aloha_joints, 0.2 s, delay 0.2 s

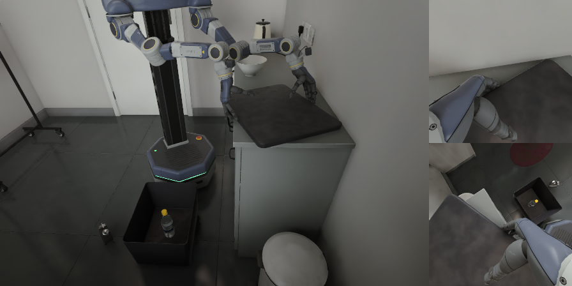R joints -19 80 -59 23 52 -73 137, 680 135 896, 31 70 -65, 11 -70 -70, 96, tips 15 -12 123, 21 106 124, 4 107 125, -12 106 122, -28 104 102. L joints 20 68 -4 33 -1 -74 67, 721 413 882, 31 -40 -86, -26 -91 33, 96, tips 15 12 123, 21 -107 124, 4 -107 125, -13 -107 122, -28 -104 102. Torso joints 528. Camera 1431 -327 1353, -74 32 -59, 42 91 -4
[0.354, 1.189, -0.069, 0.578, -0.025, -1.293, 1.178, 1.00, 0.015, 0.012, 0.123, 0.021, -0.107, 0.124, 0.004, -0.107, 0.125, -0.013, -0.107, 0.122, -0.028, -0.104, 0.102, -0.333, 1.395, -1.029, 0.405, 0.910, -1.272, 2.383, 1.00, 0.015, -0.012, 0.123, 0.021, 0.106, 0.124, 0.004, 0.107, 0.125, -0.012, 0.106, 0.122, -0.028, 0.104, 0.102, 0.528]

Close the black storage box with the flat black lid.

[0.338, 1.207, -0.062, 0.632, -0.008, -1.376, 1.178, 0.93, 0.015, 0.013, 0.123, 0.020, -0.091, 0.128, 0.004, -0.090, 0.127, -0.012, -0.103, 0.123, -0.029, -0.104, 0.102, -0.299, 1.408, -1.003, 0.492, 0.923, -1.302, 2.398, 0.92, 0.015, -0.012, 0.123, 0.021, 0.097, 0.127, 0.004, 0.091, 0.127, -0.012, 0.108, 0.121, -0.028, 0.104, 0.102, 0.528]
